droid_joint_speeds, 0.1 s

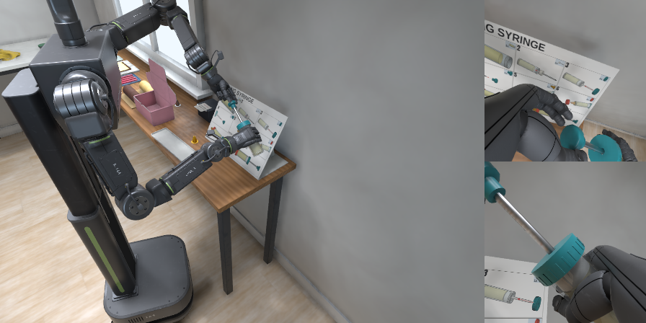R joints 6 17 -25 104 -13 -15 61, 569 -65 1104, 63 57 -53, 72 -17 67, 0, tips 13 31 101, 17 47 103, 4 35 98, -10 41 100, -24 53 91. L joints 110 35 -117 121 -120 53 -4, 508 27 1209, 26 -77 -58, -51 -62 59, 40, tips 13 -12 105, 20 -64 106, 5 -64 105, -9 -35 49, -18 -34 44. Torso joints 929. Base. Camera 283 -918 1725, 21 74 -64, 96 -27 0

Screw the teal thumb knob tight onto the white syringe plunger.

[0.00, 0.00, 0.00, 0.00, 0.00, 0.00, 0.00, 1.00, 0.000, 0.000, 0.000, 0.000, 0.000, 0.000, 0.000, 0.000, 0.000, 0.000, 0.000, 0.000, 0.000, 0.000, 0.000, -0.09, -0.01, 0.27, -0.51, 1.53, 0.23, -0.07, 0.45, 0.000, 0.000, 0.000, 0.000, 0.000, 0.000, 0.000, 0.000, 0.000, 0.001, -0.014, -0.015, -0.009, -0.004, -0.010, 0.000, 0.000, 0.000, 0.00]
